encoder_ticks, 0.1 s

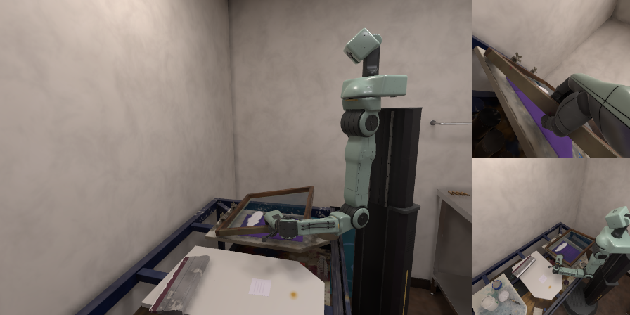R joints 4 -4 103 -73 -107 77, 363 -248 71, -29 -50 -81, -14 -82 56, 19, tips 24 38 147, 27 74 148, 5 77 148, -16 76 145. Torso joints 795. Camera 1007 743 671, -42 -89 -19, -90 43 -4
2095,1997,3217,1213,830,2920,19,24,38,147,27,74,148,5,77,148,-16,76,145,795

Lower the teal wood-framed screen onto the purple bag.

2103,1991,3246,1267,834,2933,7,20,60,138,27,63,145,5,71,147,-16,77,145,796
